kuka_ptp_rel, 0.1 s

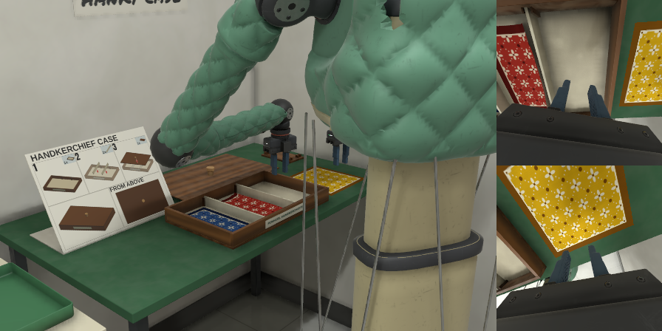R joints 19 34 -37 102 38 -96 20, 665 -239 101, 0 0 -100, 30 -96 0, 35. L joints 35 24 -64 99 41 -94 73, 646 9 101, 0 0 -100, 22 -98 0, 35. Torso joints 945. Base. Camera -1038 705 726, 90 -31 -32, -33 -94 -1

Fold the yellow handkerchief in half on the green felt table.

R: PTP_REL {A1 0.00, A2 0.34, A3 -0.24, A4 -0.13, A5 0.24, A6 0.41, A7 -1.24}
L: PTP_REL {A1 0.94, A2 -2.02, A3 0.10, A4 -3.02, A5 -0.29, A6 0.42, A7 0.59}
